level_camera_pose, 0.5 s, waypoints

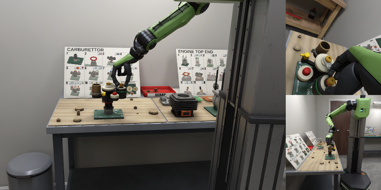R -84 267 1124, 0 100 1, -94 0 34, 23, tips 16 28 124, 24 66 125, 7 66 126, -10 40 66. Base. Camera 414, 1 27 96, 100 -4 0
R479567531500600501406500534023t500500500i500500500m500500500r500500500 B500500500

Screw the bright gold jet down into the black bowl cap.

R479566531500600500401500517023t500499500i499500500
